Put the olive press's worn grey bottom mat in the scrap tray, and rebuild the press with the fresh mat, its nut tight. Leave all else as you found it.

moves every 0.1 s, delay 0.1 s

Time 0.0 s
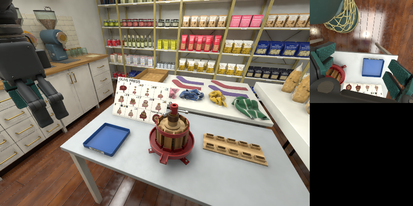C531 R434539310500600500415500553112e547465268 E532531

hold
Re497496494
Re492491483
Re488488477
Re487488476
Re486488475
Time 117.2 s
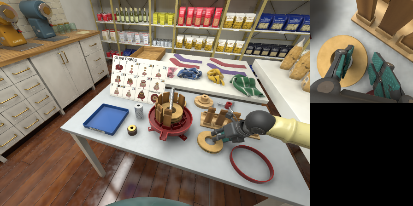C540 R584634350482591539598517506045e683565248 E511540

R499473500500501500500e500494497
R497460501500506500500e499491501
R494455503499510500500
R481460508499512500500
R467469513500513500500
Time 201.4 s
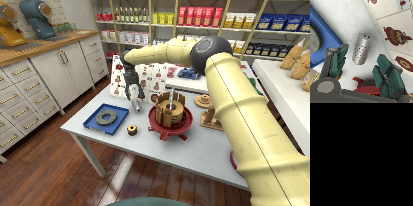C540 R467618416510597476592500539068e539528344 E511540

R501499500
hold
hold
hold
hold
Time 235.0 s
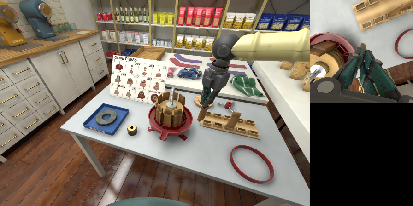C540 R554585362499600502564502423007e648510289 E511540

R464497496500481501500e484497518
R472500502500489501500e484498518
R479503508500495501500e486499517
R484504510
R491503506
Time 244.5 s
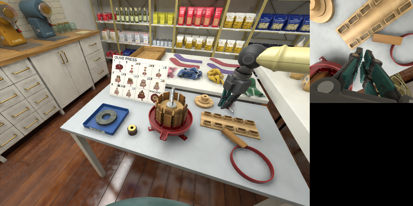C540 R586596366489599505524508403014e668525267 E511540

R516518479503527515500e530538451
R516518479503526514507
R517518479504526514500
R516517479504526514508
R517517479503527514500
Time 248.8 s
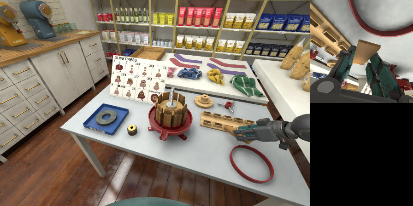C540 R602618344472585546412497452034e685566218 E511540

R483500506477500488500e494458573
R482500506477500488500e489458573
R482499506477501488500
R482499506477501488500
R482499506476500488500
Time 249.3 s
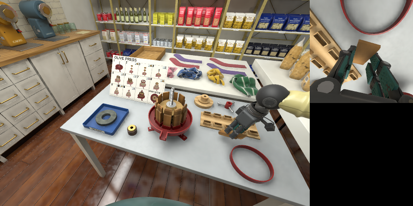C540 R593618346492599510411497455034e681547249 E511540

R482500506476500488500
R482499506476501487500e460472570
R481498506475501486500e455478570
R480499506474501486500e452484567
R481499506474501486500
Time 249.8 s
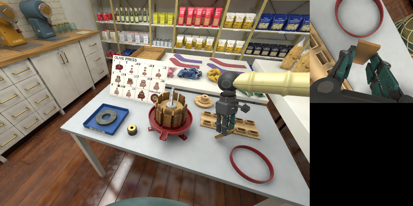C540 R582617350517590459409498458034e655528294 E511540

R483503506477500488500e447485555
R486506505480500490500e444479547
R491511503488500493500e457482531
R495514501e479494515
R498510500500500500500e493500506
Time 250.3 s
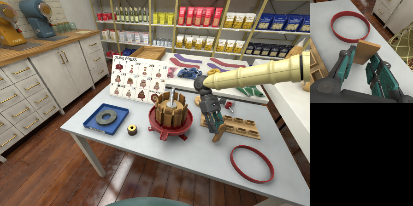C540 R576622352530570436409500458034e633521315 E511540

R500504500
hold
hold
hold
R500502500
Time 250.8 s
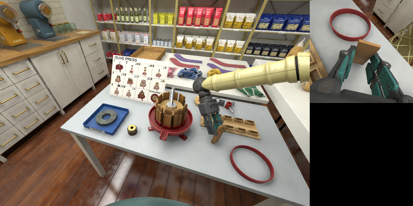C540 R576623352529571436409500458034e632521315 E511540

R499504500
R499505500
R500500500
hold
hold
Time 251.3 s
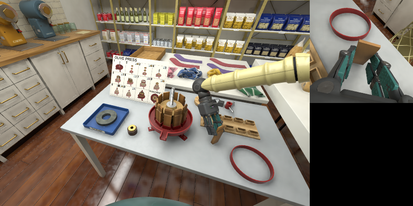C540 R576624352529571436409500458034e632521316 E511540

hold
hold
hold
R500500500500500500522
hold
hold
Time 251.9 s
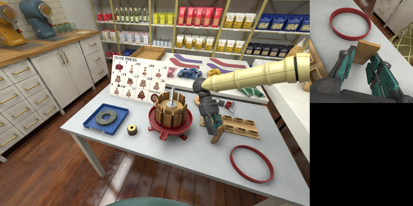C540 R576624352529571436409500458051e632521316 E511540

hold
hold
hold
R500487500
R500474500
R499468499e492472489
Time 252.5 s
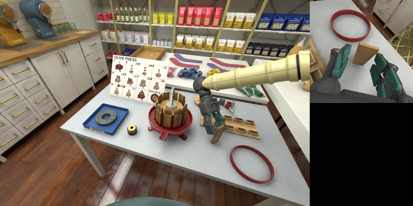C540 R576618352529571436409500458057e632518314 E511540

R499468499e488469489
R499467500e488471489
R500468501e485468488
R501475499500498501500e489475489
R500483498501494503495
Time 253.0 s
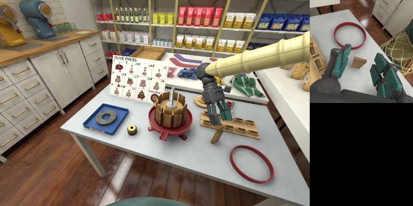C540 R576601352529571436410499457057e626502307 E511540

R501493498503485508500
R501498498504477513493
R501501498505474515500e523507484
R501502498506473515497
R502504498506473514500e527510481
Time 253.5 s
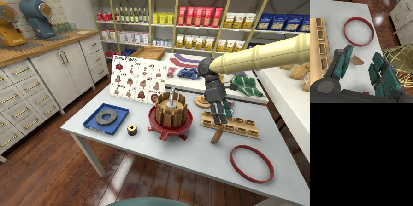C540 R577600350534583456437486424045e635502299 E511540

R501504497506474514497e528513480
R500504497505474515500e530515478
R501504497505474515496e530517477
R501504497506474515500e531519475
R500504497506474515497e531522474
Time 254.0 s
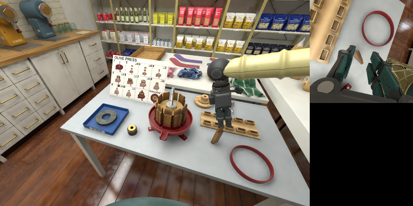C540 R577602349525595482487485402038e651511286 E511540

R500504497505474515500e530524473
R501505497505473515497e530527471
R500504497506473515500e529529471
R500503497505476514500
R500502498503485509500
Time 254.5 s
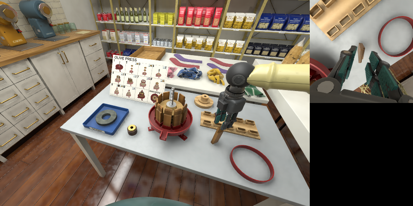C540 R577604347503600499539498408032e666525272 E511540

hold
hold
hold
R500507499
R500514499
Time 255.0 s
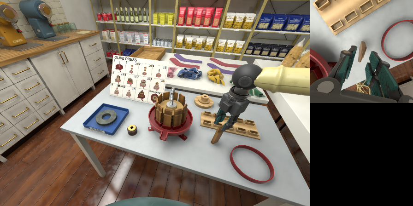C540 R578606347500600500543500410032e668527271 E511540

R499517500
R499515500
R499508499
hold
R500500500
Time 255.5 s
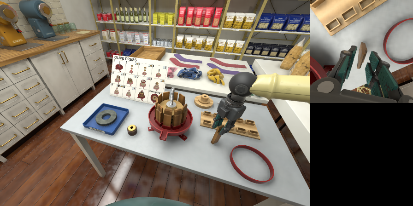C540 R577612347500600500543500410032e668528272 E511540

R500500500500500500468
hold
hold
hold
hold
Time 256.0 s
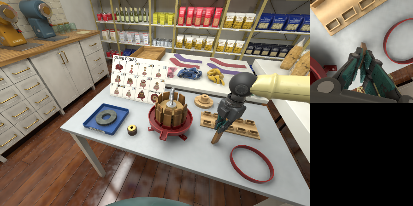C540 R578612347500600500543500410007e668529272 E511540

hold
R499488500e501499497
R499475500500499500500e501495494
R500465500500493500500e500491492
R498462502500487500500e498490495
R490468510500480501500
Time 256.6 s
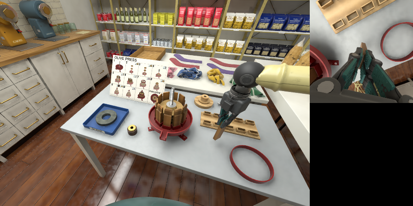C540 R577598347500600501552501415007e668526269 E511540

R481477518500474501500
R474485524500472501500
R471488526501472501500e480493533
R470488527501472501500e480496533
R471489527501472501500e479496532
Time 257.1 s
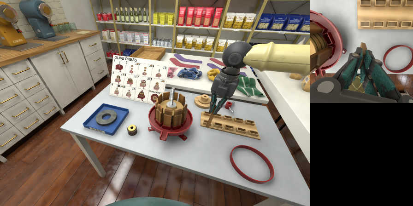C540 R564589360498600500588501453007e658520284 E511540

R471489527501472501500e478497531
R470489526501473501500e478498530
R472492522501477501500e480500527
R474495518501481501500
R477500510501489501500
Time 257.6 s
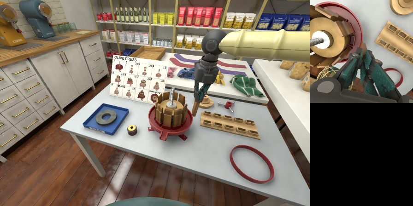C540 R548584373497600500600503498007e646519300 E511540

R482505503
R490503500
hold
hold
hold
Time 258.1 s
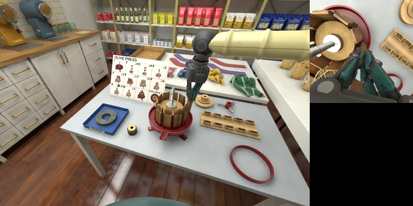C540 R543585373497600500600503501007e643518303 E511540

R495500500
R491501500
R492501500
R495502500
hold
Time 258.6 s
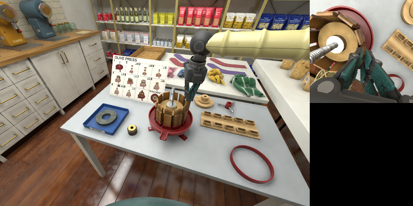C540 R540586373497600500600503501007e641518305 E511540

hold
hold
R499500500
R499502500
R499504500
R500505500
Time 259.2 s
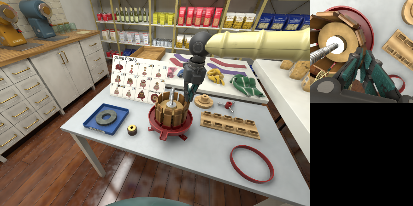C540 R540587374497600500600503501007e641518305 E511540

R500505500
R500505500e502506502
R499506500
R500506500
R500505500
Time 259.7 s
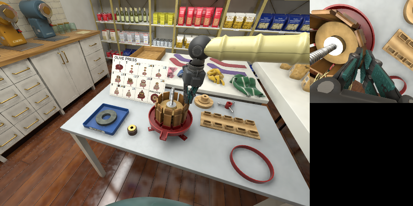C540 R540590373497600500600503501007e641520306 E511540

R499505500
R499506500
R500505500
R500503500
hold
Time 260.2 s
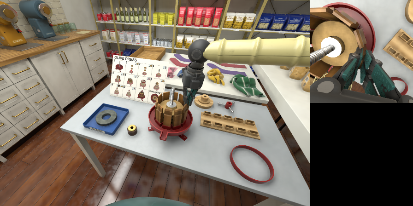C540 R540593374497600500600503500007e641521307 E511540

hold
hold
R499500500500500500516
hold
hold
hold
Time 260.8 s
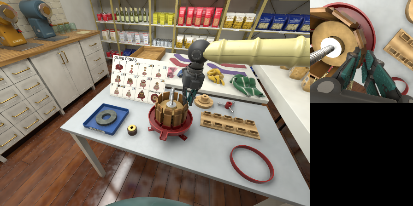C540 R540593374496600500600504500024e641521307 E511540

hold
R500500500
hold
hold
R500488500
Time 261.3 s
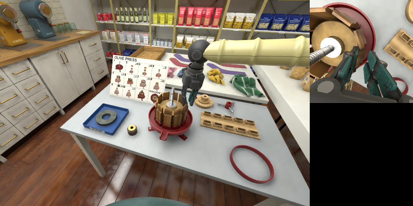C540 R540593374496600500600504500023e641521307 E511540

R501475499
R504466496500503499500e502488490
R510468492500506499500
R522488484500507500500
R532511474499507500503
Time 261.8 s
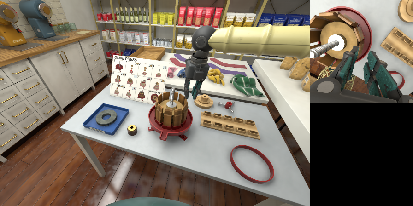C540 R543579371497600501600503495023e645516299 E511540

R536520471499507500503e532514469
R536521472500507499500e532517468
R536521471500507499500e530517466
R536520471499508499500e529517465
R536520471499508499500e528519464
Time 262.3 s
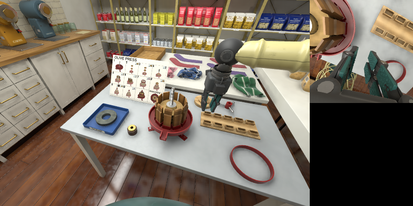C540 R563590355497600501598503481026e663525280 E511540

R536521472499507499500e527521462
R535520472499507499500e525522461
R535520471499507499500
R535520472500507499500
R536520472500507499500
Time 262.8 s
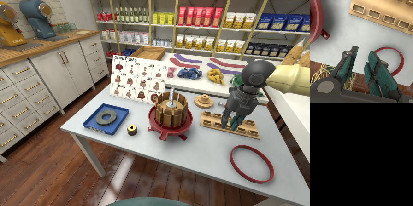C540 R584602339498600500594502467026e676538257 E511540

R536520472499507499500
R536520471499507499500
R536521471500507499500
R535521471500507499503
R535520472499508499500
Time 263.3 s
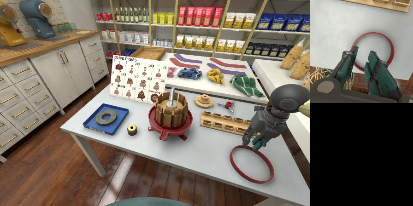C540 R604614324499600501589502454027e685557229 E511540

R536520472499508499500
R535519473500507499500
R533520475499506499500
R523520482499504498500
R512519490499503498500
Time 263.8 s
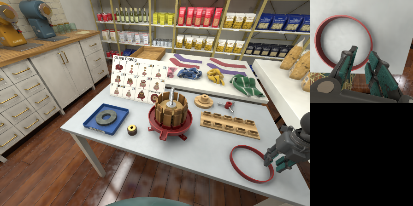C540 R623626309499600500582501443029e684578204 E511540

R504511497
R501503500
hold
hold
R499507499
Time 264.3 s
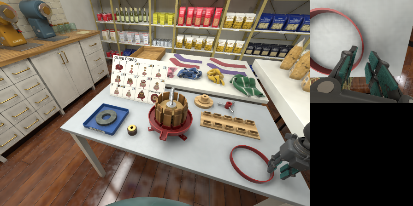C540 R626630307500600500581500441029e684579202 E511540

R498514499
R499516499
R499515500
R499509500
hold
